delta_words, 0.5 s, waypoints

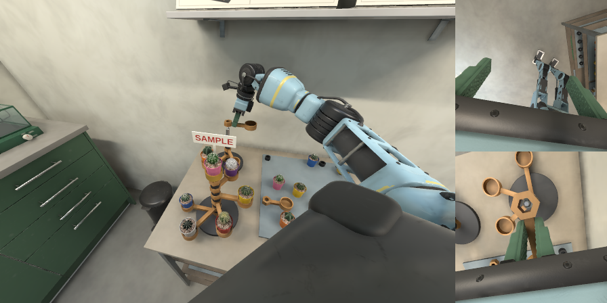R 33 337 600, -26 97 6, 22 0 98, 13. L -472 171 -77, 0 100 0, 68 0 73, 110. Base. Head -32 40. Camera 591, 0 64 77, 100 0 0

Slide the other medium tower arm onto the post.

R down 21 tipaway 0 close 12 L left 1 tipaway 0 B500500500
